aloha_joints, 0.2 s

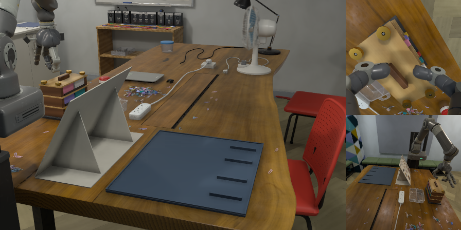R joints -14 39 10 87 -25 65 -43, 634 221 196, 0 0 -100, 62 78 0, 35, tips 0 -33 159, 30 123 158, 0 25 160, -30 120 161. Torso joints 751. Base. Camera -765 -787 609, 89 30 -35, 32 -95 0
[-0.243, 0.674, 0.178, 1.516, -0.444, 1.129, -0.745, 0.23, 0.000, -0.033, 0.159, 0.030, 0.123, 0.158, 0.000, 0.025, 0.160, -0.030, 0.120, 0.161, 0.751, 0.000, 0.000, 0.000]

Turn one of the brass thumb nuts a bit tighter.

[-0.182, 0.659, 0.272, 1.562, -0.507, 1.111, -1.100, 0.22, 0.000, -0.029, 0.158, 0.030, 0.125, 0.156, 0.000, 0.026, 0.160, -0.030, 0.123, 0.158, 0.751, 0.000, 0.000, 0.000]
